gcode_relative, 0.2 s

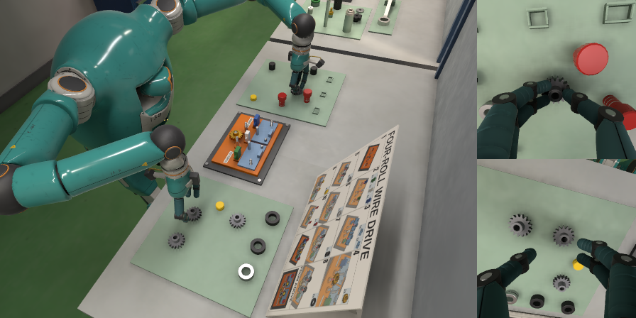R 425 -309 74, 1 1 -100, -28 96 0, 56, tips 0 -37 145, 12 36 147, -12 36 146. L 522 310 26, -1 1 -100, -11 -99 -1, 15, tips 0 17 145, 12 -15 146, -12 -16 146. Base. Camera 768 -661 786, -31 57 -76, 91 41 -6

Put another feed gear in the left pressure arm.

T1 G91 G1 X0.0 Y0.0 Z0.0 A0.0 B0.0 C0.0 S55.9
T2 G91 G1 X0.0 Y0.0 Z0.0 A0.0 B0.0 C0.0 S16.8
